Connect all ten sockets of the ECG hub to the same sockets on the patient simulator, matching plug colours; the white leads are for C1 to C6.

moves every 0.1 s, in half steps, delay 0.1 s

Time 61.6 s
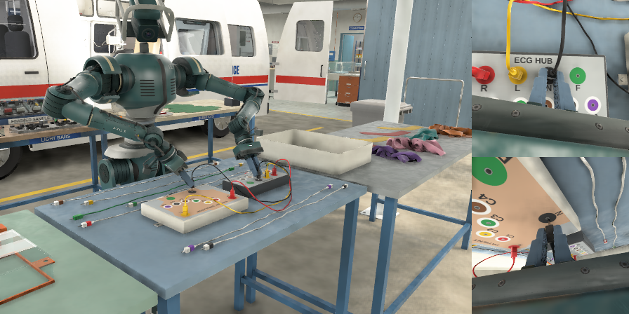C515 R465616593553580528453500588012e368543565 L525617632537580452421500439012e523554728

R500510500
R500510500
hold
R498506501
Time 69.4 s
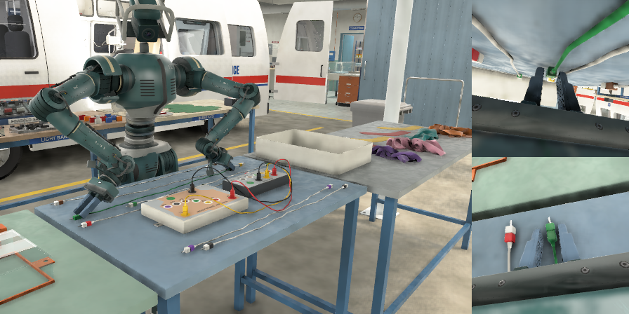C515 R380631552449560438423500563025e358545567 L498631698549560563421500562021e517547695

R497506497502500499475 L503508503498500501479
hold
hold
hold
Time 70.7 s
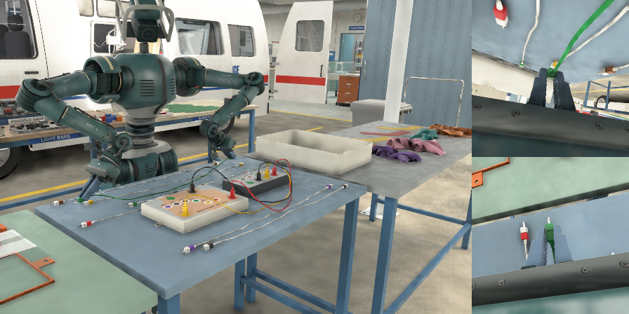C515 R385615555456573447425503566012e347539569 L500615693543571556415511551012e522536703

R538446508516506482500 L562432453476482496500e510436549
R539448506516506482500 L565434450476482496500
R539448506516504482500 L566434448473482496500
R539446506516504482500 L567434449473482496500
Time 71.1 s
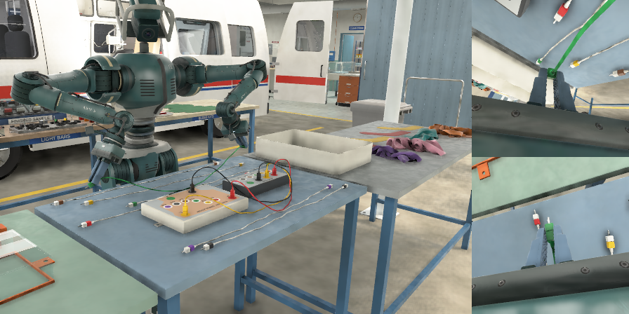C515 R393603556466584458428506569012e342534570 L514600683537580547409521535012e524522714

R539446506516506482500 L567434449475484498500
R541450505516506482500 L566438448475484498500
R542456507514504483500 L566442445473482496500e496476511
R549468511514504483500 L567458436473482496500e495482491
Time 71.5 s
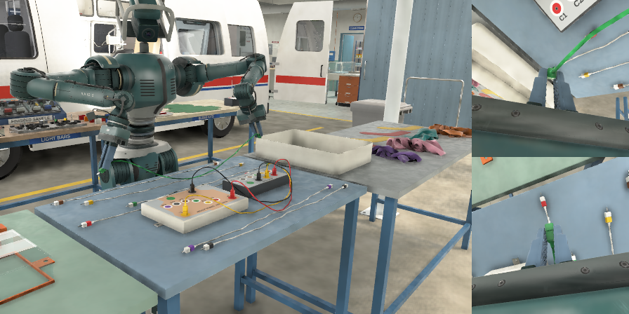C515 R402592557477592469432507573012e341531571 L528585671532588535406528518012e524516722

R556484513516506482500 L565476428475484498500
R563500513516504482500e528490490 L565492419473484496500
R565508516516504482500 L565504412473482496500
R567510517515506480500 L565508409473482496500
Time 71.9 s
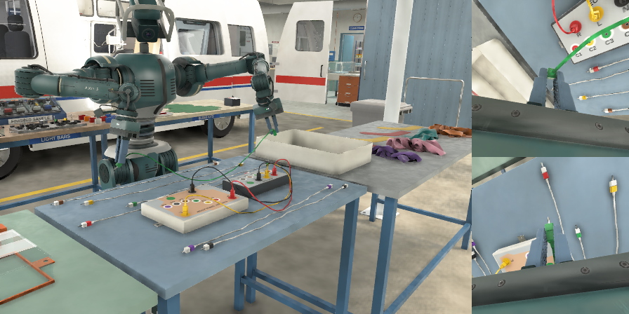C515 R415589560489598481435508576012e345529569 L543581654530593521405531499012e524514717

R567512517515506480500 L565508409473482496500
R567512517516504482500 L565508409473484496500e486518433
R567512517516504482500 L565510409473484496500
R564512517515504480500 L559510412473484496500
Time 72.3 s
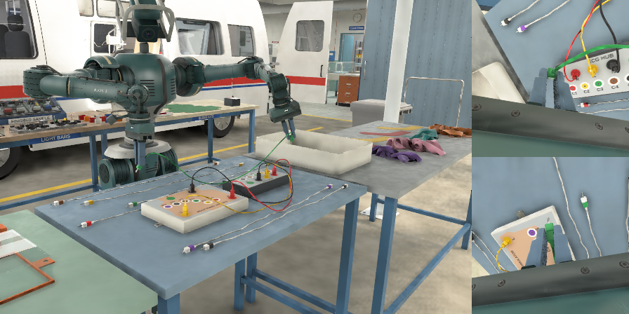C515 R430591564503600493439507579012e353529566 L557582634529595507407530480012e521519704

R561512517515504480500 L547512419473482496500
R551512517516504482500 L514514436475482495500
R537514516516506482500 L477518457475484495500
R523514515513504481500 L439522480476486496500
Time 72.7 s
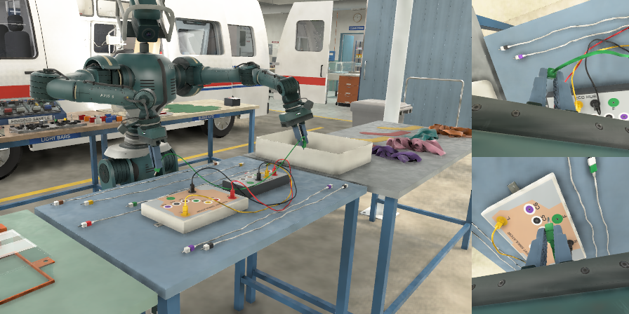C515 R442594568517598504443506582012e358531565 L564584618531595493412526462012e517525691

R514516514513504484500 L413522499477486498500e525488558
R512516514513504484500 L400522505477486498500e519482554
R512518514513504484500 L396524506477484498500
R512518514514504483500 L396526506477484498500
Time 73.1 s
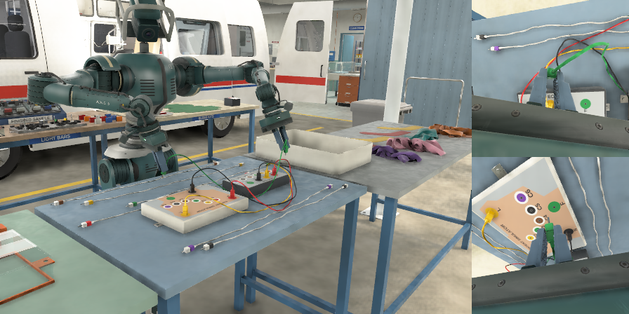C515 R445597571530595513447505584012e356534566 L545589618535591480417521448012e521523701

R512518514514504483500 L399528507476484499500
R510522512514504483500 L409534506476484499500
R510526512514504483500 L423544507476484499500
R508530509514504483500 L445558509476484499500
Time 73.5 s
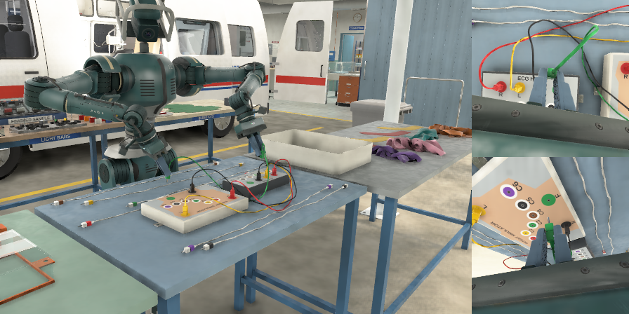C515 R448602574542588522450503586012e353537567 L524595620540586469425511435012e523525706

R506532508514504483500e493510504 L465564511476484499500e503544503
R504528505511504485500e493510504 L478554508480488498500
R503518500506504492500 L488536505486492499500
R500510500503502497500 L494518502
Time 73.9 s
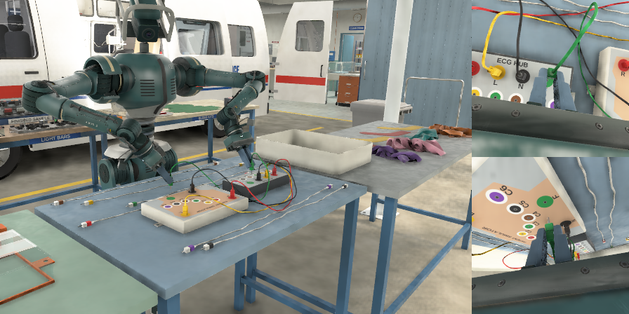C515 R449608575552581528452500588012e350540568 L517607622544580460432501427012e523534706

hold
hold
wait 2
R501506502 L501506502
R500512500 L500514503
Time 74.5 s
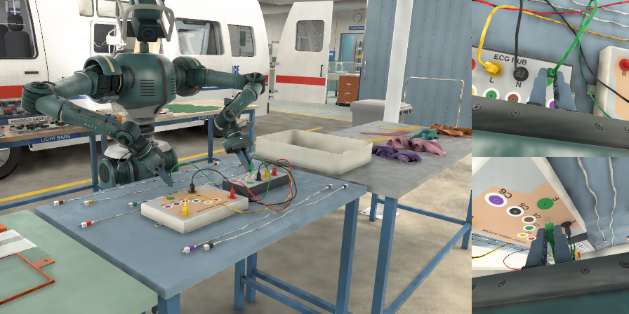C515 R449609575553580528453500588012e350540568 L516609622544580459433500426012e523536706

R498520501 L498522504
R500524500502500499500 L500526503
R499526498 L500526503
R499524498 L498524501
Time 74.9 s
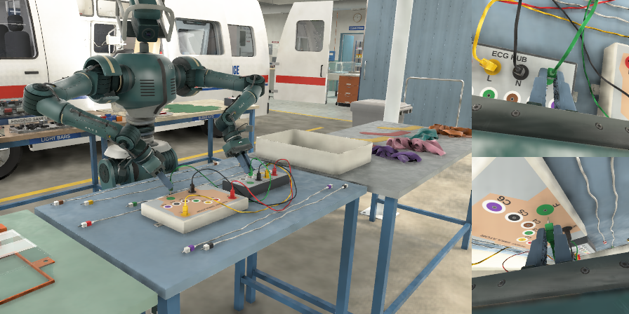C515 R449613575553580529453500588012e351542568 L516613623544580459433500426012e523539706

R500518500 L499518498
R500512500 L500512500
R500510503 L500508500
R500506503
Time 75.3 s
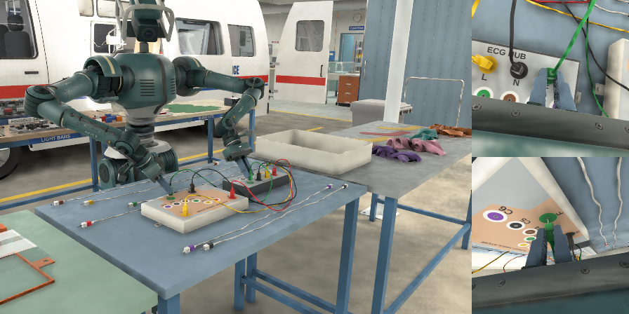C515 R449617575554579528453500588012e352544568 L516617623545580459433500426012e522541706

hold
hold
R500516503 L500516500
R500528503 L500528500
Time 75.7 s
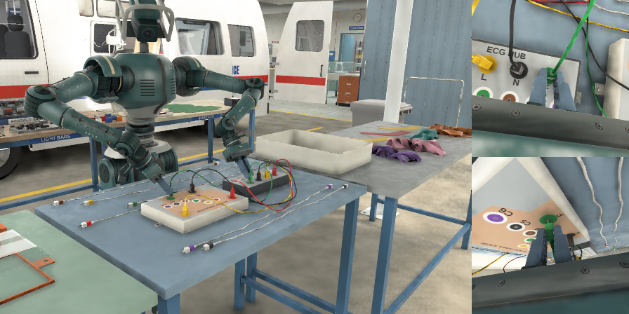C515 R449617575554579528453500588012e352544568 L516617623545579459433500426012e522542706

R500530503 L500532500e496510493
R500532503 L500536500
R500530503 L500534500
R500528503 L498526501
